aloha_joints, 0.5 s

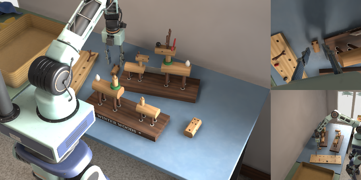R joints 2 60 24 85 -31 42 23, 577 130 71, 0 0 -100, 20 -98 0, 52. Torso joints 424. Base. Camera -602 -708 1208, 63 38 -68, 51 -86 -2
[0.038, 1.047, 0.412, 1.480, -0.547, 0.736, 0.403, 0.38, 0.424, 0.000, 0.000, 0.000]

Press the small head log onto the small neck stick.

[0.016, 1.121, 0.382, 1.449, -0.561, 0.688, 0.411, 0.38, 0.424, 0.000, 0.000, 0.000]
